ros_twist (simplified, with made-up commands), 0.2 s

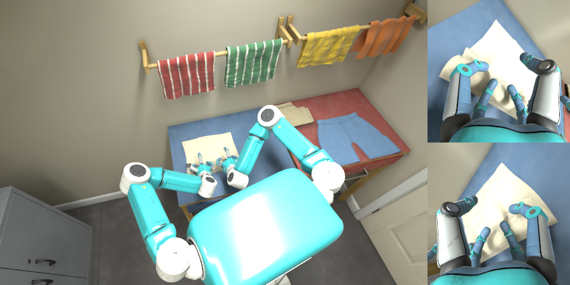R 417 -88 863, 82 -18 -55, -53 17 -83, 51, tips 0 -53 123, 31 0 123, 0 12 123, -32 0 123. L 445 40 861, 81 -18 -56, 54 -15 83, 52, tips 0 53 123, 31 0 123, 0 -12 123, -32 0 123. Base. Camera -92 181 1868, 52 -21 -83, -44 -90 -5

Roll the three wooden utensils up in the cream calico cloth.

right_twist: {linear: {x: 0.000, y: 0.001, z: -0.012}, angular: {x: 0.00, y: 0.00, z: 0.00}}
right_gripper: {position: 0.051}
right_thumb: {thumb_x: 0.000, thumb_y: 0.000, thumb_z: 0.000}
right_index: {index_x: 0.000, index_y: 0.000, index_z: 0.000}
right_middle: {middle_x: 0.000, middle_y: 0.000, middle_z: 0.000}
right_ring: {ring_x: 0.000, ring_y: 0.000, ring_z: 0.000}
left_twist: {linear: {x: -0.002, y: 0.000, z: -0.015}, angular: {x: 0.00, y: 0.00, z: 0.00}}
left_gripper: {position: 0.051}
left_thumb: {thumb_x: 0.000, thumb_y: 0.000, thumb_z: 0.000}
left_index: {index_x: 0.000, index_y: 0.000, index_z: 0.000}
left_middle: {middle_x: 0.000, middle_y: 0.000, middle_z: 0.000}
left_ring: {ring_x: 0.000, ring_y: 0.000, ring_z: 0.000}
cmd_vel: {linear: {x: 0.000, y: 0.000}, angular: {z: 0.00}}
